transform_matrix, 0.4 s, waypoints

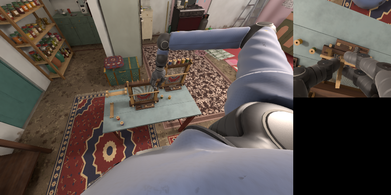R 618 -341 373, 1 5 -100, -5 100 5, 3, tips 0 -14 176, 15 12 178, -15 11 178. Base. Head -23 53. Camera 123 -39 992, 54 -23 -81, -40 -92 0
matrix: -0.999 -0.053 0.011 0.618 -0.052 0.997 0.054 -0.341 -0.014 0.053 -0.998 0.373; gripper: 0.003; thumb: 0.000 -0.014 0.176; index: 0.015 0.012 0.178; middle: -0.015 0.011 0.178
base: 0.000 0.000 0.000
head: -0.407 0.933

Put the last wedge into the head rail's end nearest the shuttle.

matrix: -0.994 0.112 0.007 0.623 0.112 0.992 0.050 -0.374 -0.002 0.050 -0.999 0.390; gripper: 0.000; thumb: 0.000 -0.007 0.174; index: 0.015 0.006 0.176; middle: -0.015 0.006 0.176
head: -0.405 0.933
